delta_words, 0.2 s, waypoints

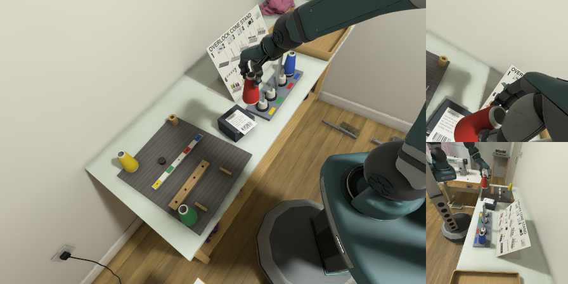R 64 509 562, 0 100 0, -52 0 85, 36, tips 15 20 124, 21 72 125, 4 70 125. Base. Camera 1636, -10 83 54, 99 11 0

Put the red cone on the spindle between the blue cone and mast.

R right 28 up 23 away 45 cw 5 close 15t501506499i499497500m500498499 B500500500
